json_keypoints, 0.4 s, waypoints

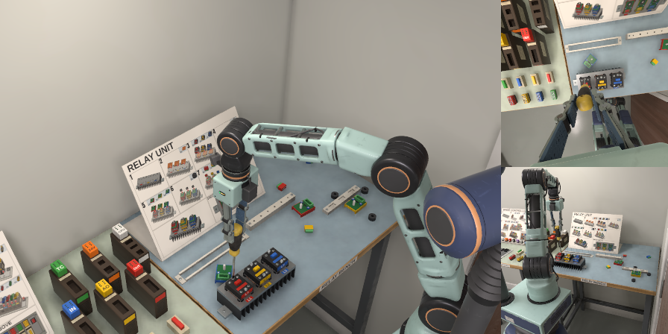R 487 228 270, -1 0 -100, 23 -97 -1, 31. Base. Camera -337 883 1382, 58 -49 -65, -62 -78 4
{"arm": {"points": [488.5, 227.4, 389.9, 480.8, 252.6, 270.1, 492.6, 203.2, 269.7]}, "base": [0.0, 0.0, 0.000]}

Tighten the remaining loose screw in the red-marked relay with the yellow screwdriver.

{"arm": {"points": [489.9, 229.8, 386.9, 502.2, 248.1, 267.0, 477.6, 214.0, 266.7]}}
